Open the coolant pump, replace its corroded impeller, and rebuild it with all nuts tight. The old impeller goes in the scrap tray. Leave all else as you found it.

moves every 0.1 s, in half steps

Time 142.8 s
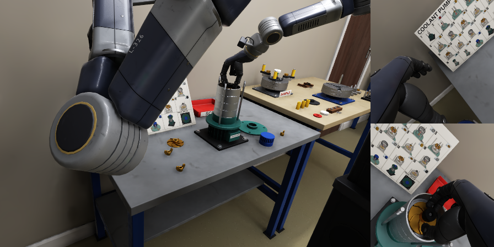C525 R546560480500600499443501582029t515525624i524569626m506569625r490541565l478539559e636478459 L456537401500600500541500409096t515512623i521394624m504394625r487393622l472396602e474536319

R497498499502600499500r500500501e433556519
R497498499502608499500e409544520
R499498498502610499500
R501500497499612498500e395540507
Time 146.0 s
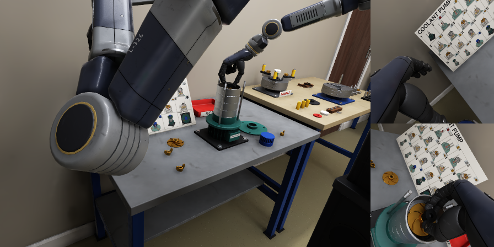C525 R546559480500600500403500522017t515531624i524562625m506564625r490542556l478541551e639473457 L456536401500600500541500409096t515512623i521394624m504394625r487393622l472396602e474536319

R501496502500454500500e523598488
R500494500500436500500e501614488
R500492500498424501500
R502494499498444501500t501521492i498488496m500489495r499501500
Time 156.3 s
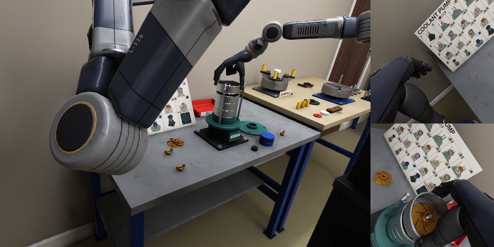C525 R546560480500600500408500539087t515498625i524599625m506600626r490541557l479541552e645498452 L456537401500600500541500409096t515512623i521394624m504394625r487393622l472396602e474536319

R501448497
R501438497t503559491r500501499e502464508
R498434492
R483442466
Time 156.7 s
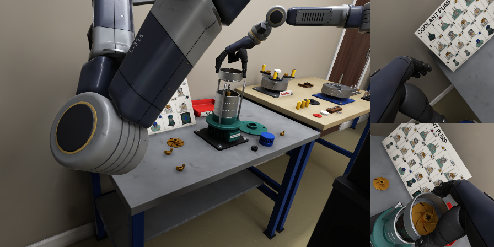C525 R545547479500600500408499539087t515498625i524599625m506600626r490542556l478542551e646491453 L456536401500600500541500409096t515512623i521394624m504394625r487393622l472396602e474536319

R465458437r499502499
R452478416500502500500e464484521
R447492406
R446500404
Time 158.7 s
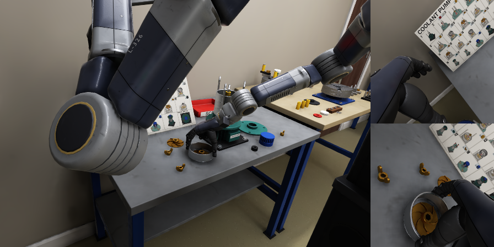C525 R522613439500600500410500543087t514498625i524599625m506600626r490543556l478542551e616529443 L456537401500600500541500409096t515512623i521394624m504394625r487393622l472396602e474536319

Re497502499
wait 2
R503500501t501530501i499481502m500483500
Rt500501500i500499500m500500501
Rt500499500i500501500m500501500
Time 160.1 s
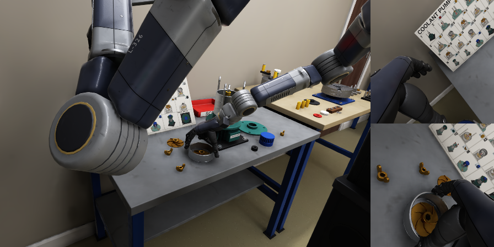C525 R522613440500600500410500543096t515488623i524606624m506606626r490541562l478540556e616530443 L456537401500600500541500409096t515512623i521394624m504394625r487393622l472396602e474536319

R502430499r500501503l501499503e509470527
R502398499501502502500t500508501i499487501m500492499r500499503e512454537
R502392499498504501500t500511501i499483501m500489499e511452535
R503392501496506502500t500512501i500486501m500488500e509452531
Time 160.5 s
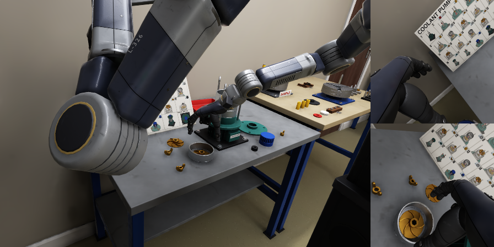C525 R522594440499600499411499546086t515495624i523594625m506599625r490540566l479539559e619522449 L456537401500600500541500409096t515512623i521394624m504394625r487393622l472396602e474536319

R503392501496506502500t500512500i500487500m500487500
R505392502496504500500t500512500i500487500m500488500
R508392507496504500500t500512500i500488500m500488500e507446528
R510394515496504502500t500511500i500488500m500488500e511442526
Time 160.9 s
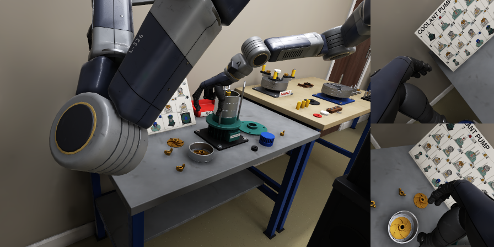C525 R522573440498600497413500549059t515509624i523579625m506585625r490540566l479539559e622511455 L456537401500600500541500409096t515512623i521394624m504394625r487393622l472396602e474536319

R515398524496504502500t500510500i500493500m500488500e518442522
R526408538498506501500t500510500i500495500m500489500e531444516
R537424555498506501500t500509500i500497500m500495500e548446507
R546448571496504502500t500503500m500496500
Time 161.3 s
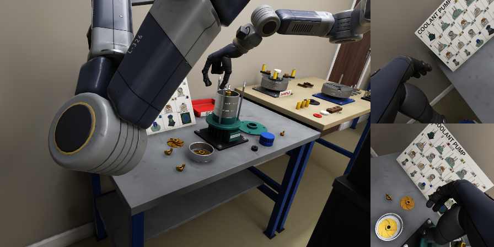C525 R527550449496600495415500553032t515523625i524569625m506570625r490540566l479539559e629499458 L456537401500600500541500409096t515512623i521394624m504394625r487393622l472396602e474536319

R553474585496504502500i500499500m500499500
R557492592496506502500t500509498i500494499m500494499r500500499l500500499
R557498594496506502500t500502500i500499500m500499500r500501500l500500501e554486479
R552510588498504501500t501509498i500496499m500496499r500500499l500500499e540494482
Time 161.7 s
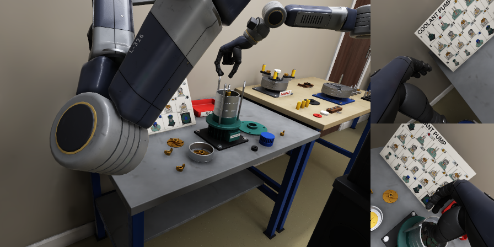C525 R539547469495600492417500556022t515528624i524565625m506565625r490540566l479539559e643494454 L456536401500600500541500409096t515512623i521394624m504394625r487393622l472396602e474536319

R546528575498504501500t500497501i500503501m500502501r500500501l500500501e529508483
R533540551e518518486
R516538523e505516493
R504524503i500501500
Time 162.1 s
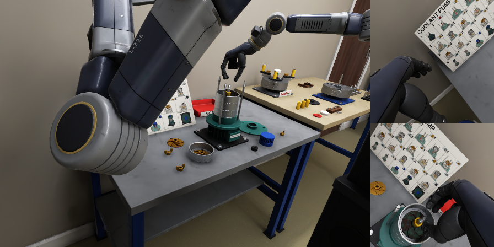C525 R546554481494599491418500557026t515526625i524568626m506567626r490540567l478539560e647497451 L456537401500600500541500409096t515512623i521394624m504394625r487393622l472396602e474536319

R500510496
hold
hold
R502498499
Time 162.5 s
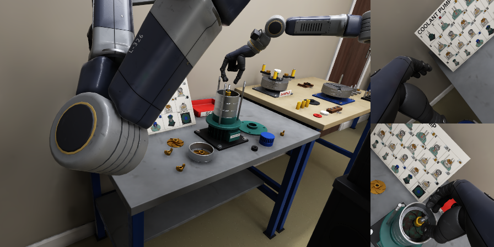C525 R546556480494599491418500557027t515526625i524568626m506567626r490540567l478539560e647498451 L456537401500600500541500409096t515512623i521394624m504394625r487393622l472396602e474536319

R502514499501500502500
R500542500
R499556498
R501552497
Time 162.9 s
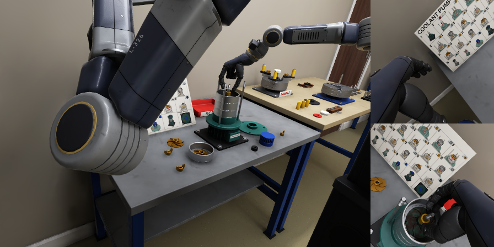C525 R546565481494599491418500557027t515526625i524568626m506567626r490540567l478539560e646502450 L456537401500600500541500409096t515512623i521394624m504394625r487393622l472396602e474536319

R501536497
hold
hold
R502498499
Rt500507500i500490500m500494500
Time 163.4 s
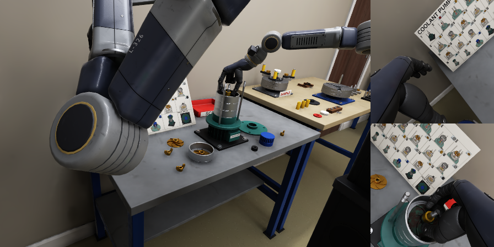C525 R546568481494599492418500557027t515526625i524568626m506567626r490540567l478539560e645505449 L456537401500600500541500409096t515512623i521394624m504394625r487393622l472396602e474536319

Ri500489500
Rt500506500i500493500m500494500
Rt500501499m500494499
Rt501507497i499495498m500497498r500500499l501500499
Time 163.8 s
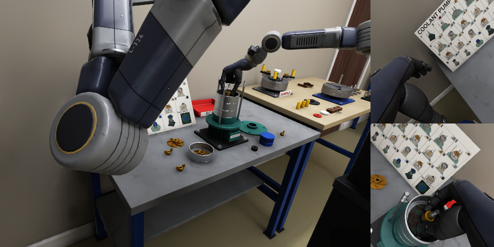C525 R546568481494599492418500557015t515530625i524560626m506560626r490540567l478539560e645505449 L456537401500600500541500409096t515512623i521394624m504394625r487393622l472396602e474536319

Rt501514496i499492497m500496497r500500497l501500497
Rt501514496m500497498
Rr500500497l501500497
Rr500500497l501500497
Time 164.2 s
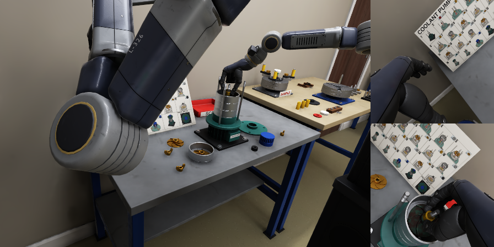C525 R546568481494599492418500557012t515532624i524559626m506560625r490540564l479539557e645505449 L456537401500600500541500409096t515512623i521394624m504394625r487393622l472396602e474536319

Rr500500497
Rt502512497r500500497l500500498
Rr500500497l500500498
hold
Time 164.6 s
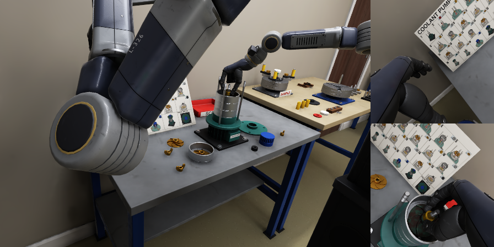C525 R546568481494599492418500557012t515532624i524559626m506560625r491540560l479539554e645505449 L456537401500600500541500409096t515512623i521394624m504394625r487393622l472396602e474536319

R501488497r500501497l500501498e500488504
R501472497e502478508
R502454499
R502442499r499501499l500501499
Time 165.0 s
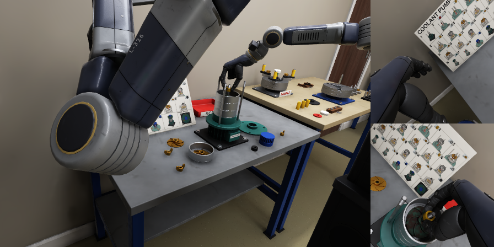C525 R546562481494599492418499557012t515532624i524559626m506560625r491541557l479540552e646502450 L456537401500600500541500409096t515512623i521394624m504394625r487393622l472396602e474536319

R504434498
R505430497500502500500
R526440511500506500500r500502499l500501500e520462499
R561464531500510500500
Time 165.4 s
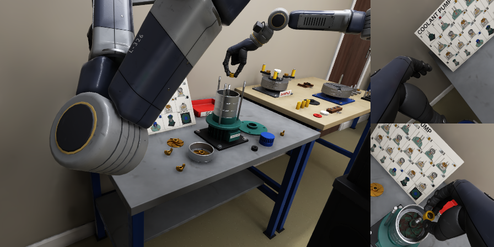C525 R548549482493599492419499559012t515532624i525559626m506560625r490542556l478541551e649494450 L456537401500600500541500409096t515512623i521394624m504394625r487393622l472396602e474536319

R585484544500514500500
R594496548498514501500
R594502548498514501500e545500461
R593502549500516500500t503512496i498493497e540496464
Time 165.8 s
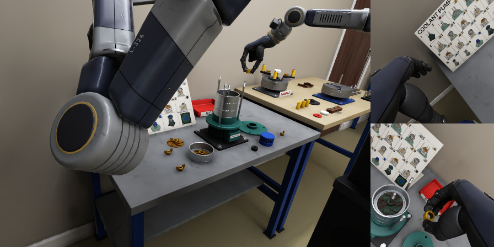C525 R568547492492599492426499567012t515532624i525559626m506560625r490543556l478542551e660494442 L456536401500600500541500409096t515512623i521394624m504394625r487393622l472396602e474536319

R593502549502514499500e535500464
R592506547500514500500e528506467
R592514547499516498500e523510470
R589524546499516498500e515514477
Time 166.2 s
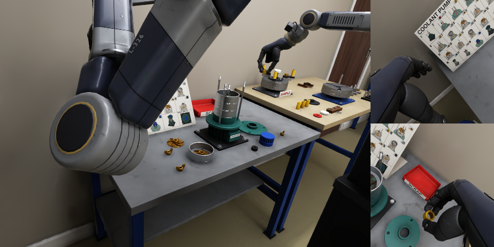C525 R588549503491599493434500575012t516533624i524559625m506560625r490543556l478542551e667495434 L456537401500600500541500409096t515512623i521394624m504394625r487393622l472396602e474536319

R585536544500514500500e510522479
R579550540502514499500e504528482
R570562536502514499500e497534486
R558576529500514500500t501513496i498491497m500495498e491540491
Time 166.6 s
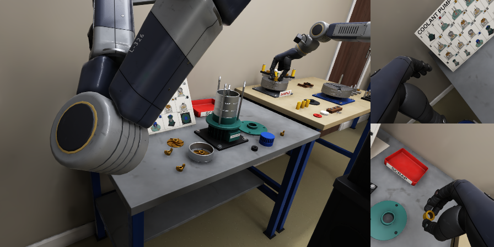C525 R604557512491599494442500581012t516533624i524559625m506560625r490543556l478542551e668501430 L456536401500600500541500409096t515512623i521394624m504394625r487393622l472396602e474536319

R545588522500516500500t501515496i498490497e486544494
R531596516502516499500t502516495i498489497m499494498e480546497
R518600509502514499500e476546497
R511602503502514499500e470548499
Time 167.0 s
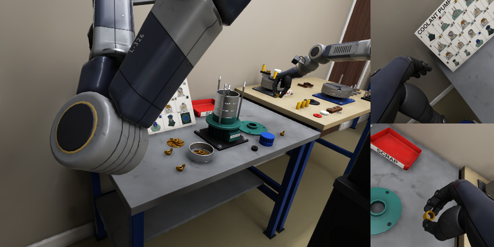C525 R613581517490599495452500588012t515533624i524559626m506560625r490543556l478542551e664511429 L456536401500600500541500409096t515512623i521394624m504394625r487393622l472396602e474536319

R504602500502514499500m500494497e466548500
R499602498502516499500e462548501
R499602498502516499500e457548504
R499600498500514500500e449548506
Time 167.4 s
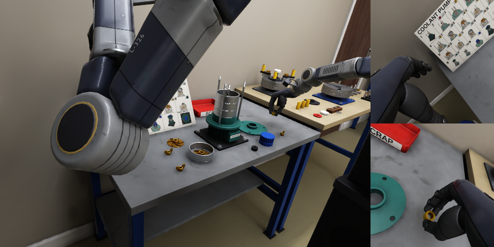C525 R613604517490599496463500593012t515533624i524559626m506560625r490543556l478542551e656522429 L456537401500600500541500409096t515512623i521394624m504394625r487393622l472396602e474536319

R500580500500510500500e452538507
R499550498502506499500
R501522497
R501506497t502514496i498491497m500496499
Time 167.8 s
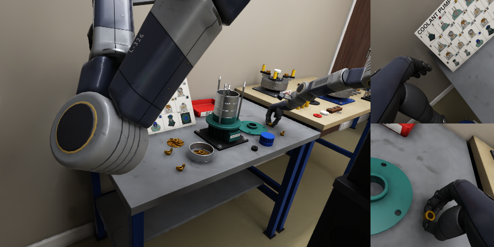C525 R613617517489599497467500595012t515533624i524559626m506560625r490543556l478542551e648528430 L456537401500600500541500409096t515512623i521394624m504394625r487393622l472396602e474536319

Rt502511497i498492497m500497499
hold
hold
Rt501506498i499496498m500498499
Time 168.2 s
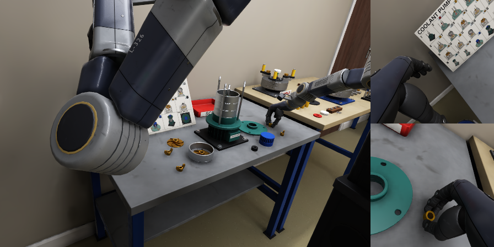C525 R613617517490599497468499595012t515532624i524559626m506560625r490543556l478542551e648528430 L456536401500600500541500409096t515512623i521394624m504394625r487393622l472396602e474536319

Rt500501500i501500500m500500501
Rt500499500i500501500m500502500
Rt500498500i500503500m500503500
Rt500497500i499504500m500504500
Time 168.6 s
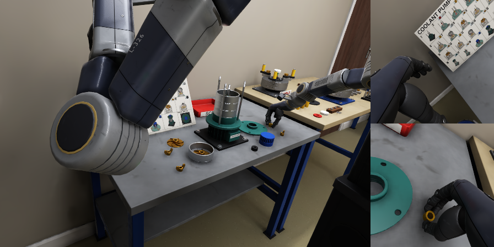C525 R613617517490599497467499595016t515530624i524561626m506562625r490543556l478542551e648528430 L456536401500600500541500409096t515512623i521394624m504394625r487393622l472396602e474536319

Rt500494500i500508500m500506500r500499502l500499501
Rt500496500i500506500m500504500r500497503l500500503
Rr500499505l500499503
Rr500499503l501498506
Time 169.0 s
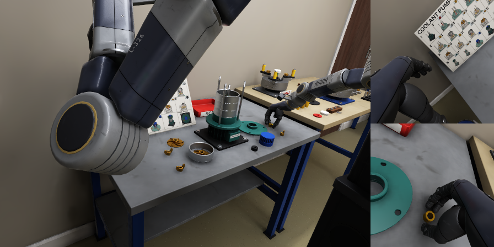C525 R613617517490599497467499595027t515526624i524568626m506567625r490541558l478541553e648528430 L456536401500600500541500409096t515512623i521394624m504394625r487393622l472396602e474536319

Rr500500502l501499503
Rr500500502l500500503
Rr500500502l500500502
Rr500500502l501499503
Rr500500502l501500501
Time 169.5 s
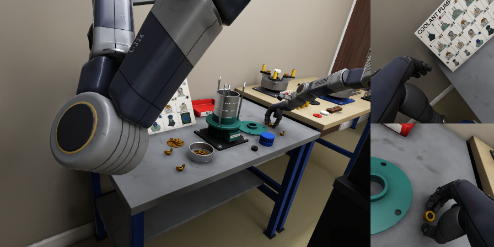C525 R613617517490599497467499595027t515525624i524568626m506567625r490541563l479539559e648528430 L456536401500600500541500409096t515512623i521394624m504394625r487393622l472396602e474536319

Rr500500502l500500501
R502486499r500500502
R502462499
R501444497r500499501
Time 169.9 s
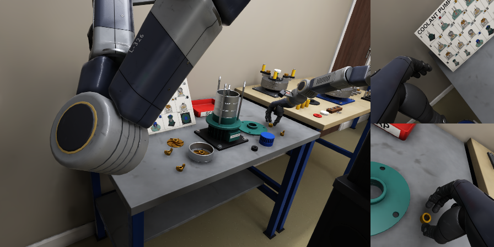C525 R613611518490599497467499595027t515525624i524568626m506567625r490541565l478539560e651526430 L456537401500600500541500409096t515512623i521394624m504394625r487393622l472396602e474536319

R501440497e534468500
R501454497e524474503
R499478498e510488502
Re501498502
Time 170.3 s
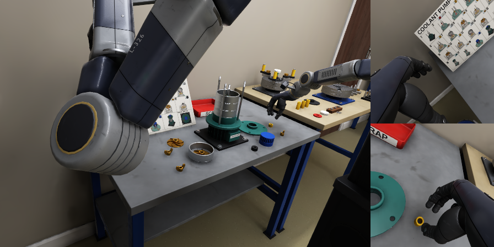C525 R614604517490599497468499595027t515525624i524568626m506567625r490540566l478539560e656521429 L456536401500600500541500409096t515512623i521394624m504394625r487393622l472396602e474536319

hold
hold
Rt500499500i499502500
Rt500491502i498511502m499492494
Rt500478502i496524502m499481478
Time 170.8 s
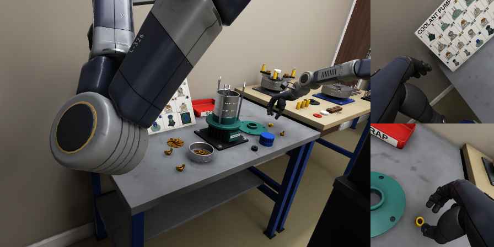C525 R613604517490599497468499595031t515523625i523572626m506565624r490540566l478539560e656521429 L456536401500600500541500409096t515512623i521394624m504394625r487393622l472396602e474536319

Rt500469499i495531498m500480463
Rt501472497i494524496m501489462
Ri495513496m501495474
Rm501499489
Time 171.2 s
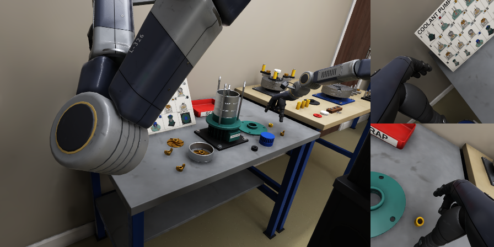C525 R613604517490599497468499595070t515489623i516605624m506545579r490540566l478539560e656521429 L456536401500600500541500409096t515512623i521394624m504394625r487393622l472396602e474536319

Rm500499495
hold
R501496497t500506501i500494501
R501460497500496500500t500516502i500483502
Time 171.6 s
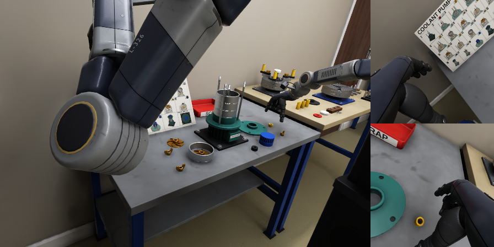C525 R613604517490599497468499595069t516489623i515604624m506544574r490540566l478539560e656521429 L456536401500600500541500409096t515512623i521394624m504394625r487393622l472396602e474536319

R500416500499492503500t500516501i500483501
R499392498499488503500t499513500i500486500e538450499
R497388495499484503500t499511500i500488500e535446502
R491390491499482503500t500514500i500487500e529450503
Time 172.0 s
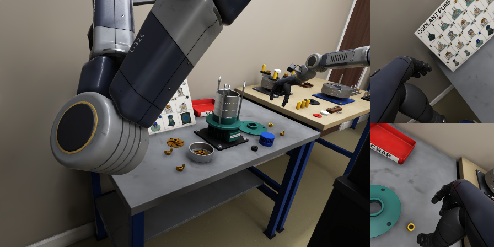C525 R613583517489599496459499591040t515508624i515583625m506544574r490540566l478539560e664511429 L456536401500600500541500409096t515512623i521394624m504394625r487393622l472396602e474536319

R483394489497482504500t500513500i500487500e522454504
R468398482497482504500t500510500i500493500e515456508
R455404474497482504500t500507500i500496500e512458510
R440418466497482504500t500502500i500497500
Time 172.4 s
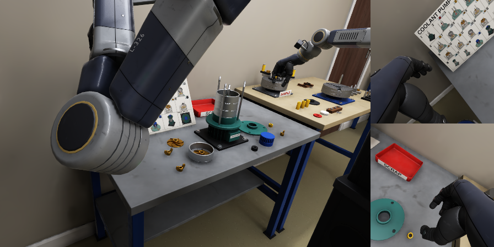C525 R606561513487599493447499585021t515522625i515572625m506544574r490540566l478539560e668501429 L456537401500600500541500409096t515512623i521394624m504394625r487393622l472396602e474536319

R427432459498482501500t500499500i500499500
R416446455498480501500t500505499i500494499m500500499r500500499l501500499e491474522
R410462452497480504500t500502500i500499500m500500501r500501500l501500500e488480524
R406476449497482504500t501508499i501493499m500500499r500501499l500500499e482488527
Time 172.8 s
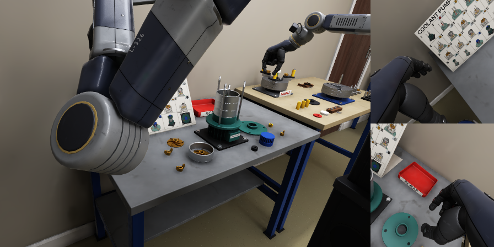C525 R589549504487599490436499576015t515525624i515568625m506544574r490540565l479539559e667496434 L456536401500600500541500409096t515512623i521394624m504394625r487393622l472396602e474536319

R405486447496482502500t500501500i500499500m500500501r500500501l500499500e474492533
R405494446496482502500t500499500i499502500e467496537
R405498446497482504500l500500501e463502537
R405498446499482503500e458506537
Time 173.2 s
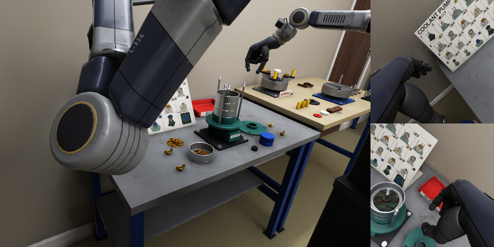C525 R568547493487598486426500567015t515526624i515568625m506544575r490540566l479539560e661495441 L456537401500600500541500409096t515512623i521394624m504394625r487393622l472396602e474536319

R405498447499482503500t500499500e451502541
R412512451499484503500
R424530458498488501500
R452538473498492501500
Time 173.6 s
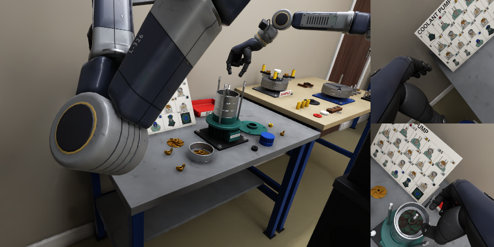C525 R550549483488598484419500558016t515525624i515569625m506544575r490540566l479539560e650497449 L456537401500600500541500409096t515512623i521394624m504394625r487393622l472396602e474536319

R483534489
R501520497
hold
hold
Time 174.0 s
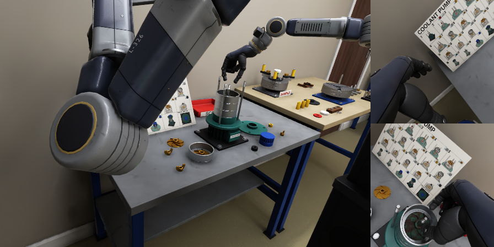C525 R546555481488598483417500556016t515525624i515569625m506544575r490540566l479539560e648500449 L456536401500600500541500409096t515512623i521394624m504394625r487393622l472396602e474536319

hold
R501524497e497506499
R501548497e494520496
R499556498e493526495
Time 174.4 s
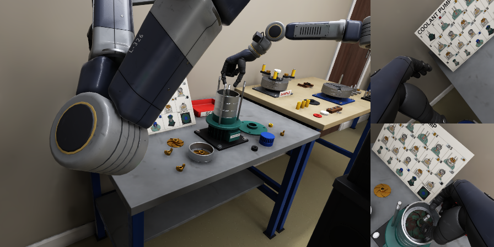C525 R546561481488598483417500556016t515525624i515569625m506544575r490540566l479539560e647502449 L456537401500600500541500409096t515512623i521394624m504394625r487393622l472396602e474536319

R501556497
R501546497
R501532497
R502518499
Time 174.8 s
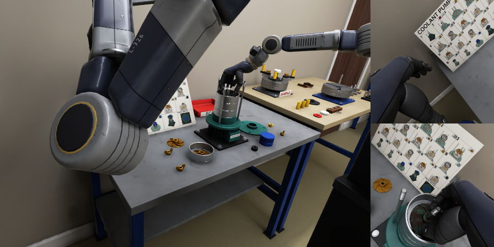C525 R546571481488598483417500556016t515525624i515569625m506544575r490540566l479539560e646507448 L456537401500600500541500409096t515512623i521394624m504394625r487393622l472396602e474536319

hold
hold
Rt500504500i500497500m500500499r500500499l500500499
Rt501509499i501492499m500500497r500500497l501500497
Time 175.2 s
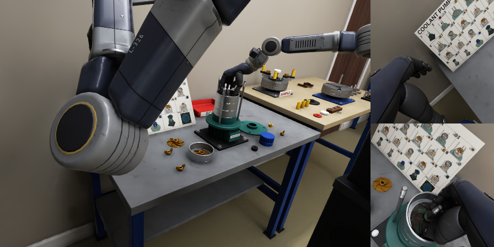C525 R546572481488598483417500556016t515525624i515568625m506544574r490540566l478539560e646508447 L456537401500600500541500409096t515512623i521394624m504394625r487393622l472396602e474536319

Rt501508499i501494499
Rt500506499i500495499m500500497r500500497l501501497
Rt500506499i500495499m500500497r500500497l501500497
Rm500500497r500500497l500500498
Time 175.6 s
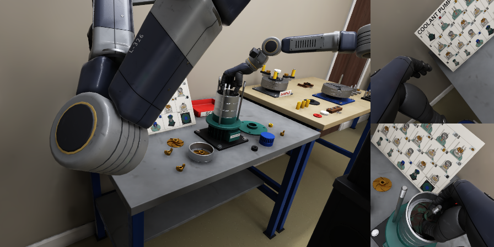C525 R546572481488598483417500556009t516530624i515564625m506544570r490540562l479540556e646508447 L456537401500600500541500409096t515512623i521394624m504394625r487393622l472396602e474536319

Ri501495499m500500497r500500497l500500498
R501496497t500507498i501494499m500500497r500500497l500500498
R501480497m500500497r500501498l500501498
R501460497m500500497
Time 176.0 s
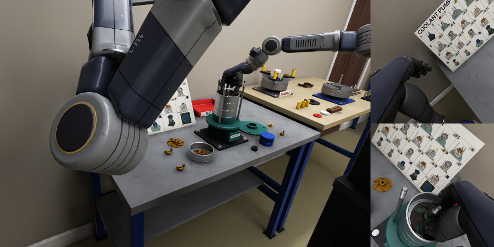C525 R546570481488598483417500556008t515531624i516564625m506544566r491540559l479540553e646507448 L456537401500600500541500409096t515512623i521394624m504394625r487393622l472396602e474536319

R501446497e505470511
R502438499t501508498i501493498m500501498r499501499l500501499
R501436497t501509498i501491497r499501498
R501436497t501511497i501489497m500501499l500501499
